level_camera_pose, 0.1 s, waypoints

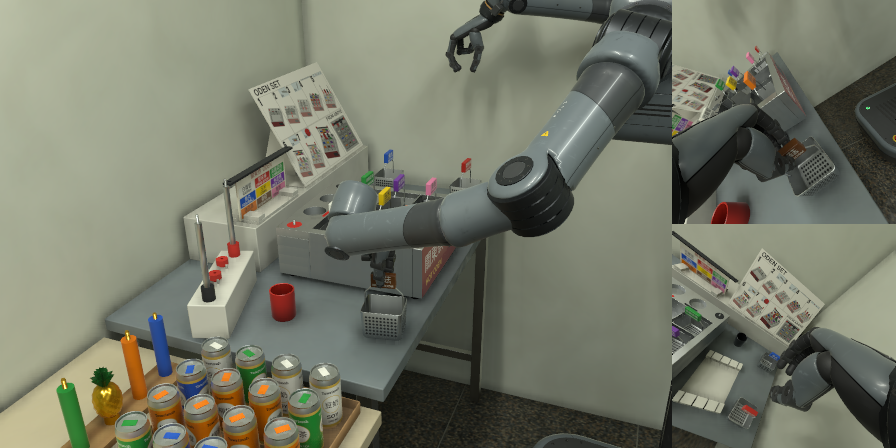R 325 327 1733, 1 100 1, -87 0 50, 27, tips 17 25 124, 25 68 124, 6 69 125, -13 40 66. L 60 617 1129, 0 100 -1, -33 0 -94, 8, tips 17 -34 123, 25 -59 124, 6 -57 125, -13 -42 57. Base. Camera 741, -2 40 91, 100 5 0
R581582683501600501413500550027t500500500i500500500m500500500r500500500 L515654532500600499467500406008t500500500i500500500m500500500r500500500 B500500500

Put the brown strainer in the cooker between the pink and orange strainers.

R581582683501600501413500550026t499501500m500501500 L515655533500600500468500405000t502483494i499508497m500507496r500501501
